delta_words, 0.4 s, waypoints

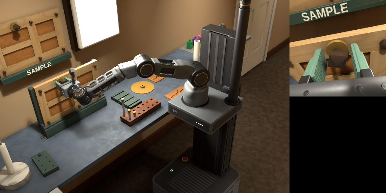R -481 847 1419, -70 0 71, 71 2 70, 46. Base. Camera 1964, -3 56 83, 100 5 0

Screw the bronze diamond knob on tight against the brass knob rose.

R right 1 tipaway 37 tipright 37 B500500500
